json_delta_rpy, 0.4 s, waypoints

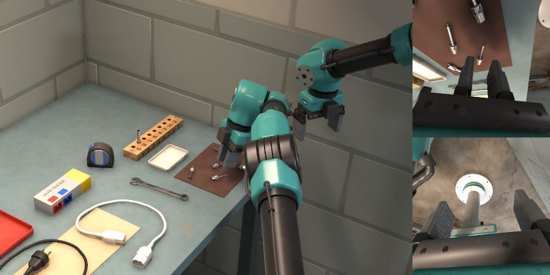R 600 -215 229, 0 0 -100, 0 -100 0, 94. L 779 -75 58, -2 28 -96, -100 0 2, 24. Camera -440 639 1047, 74 -39 -55, -44 -90 4

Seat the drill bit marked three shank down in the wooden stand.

{"right": {"position": {"x": -37.1, "y": -36.3, "z": 12.5}}, "left": {"position": {"x": -1.0, "y": 4.7, "z": -20.4}, "rotation": {"roll": 7.5, "pitch": -0.9, "yaw": 0.0}}}
